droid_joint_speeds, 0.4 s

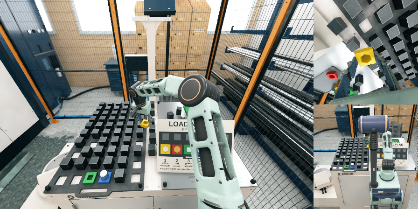R joints 6 50 44 77 -50 61 70, 654 174 156, 24 -9 -97, 37 93 0, 54. Torso joints 449. Base. Camera 9 130 707, 84 -4 -54, -5 -100 0

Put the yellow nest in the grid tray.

[-0.36, 0.01, 0.03, -0.01, -0.03, 0.06, 0.20, 0.67, 0.002, 0.000, 0.000, 0.000]
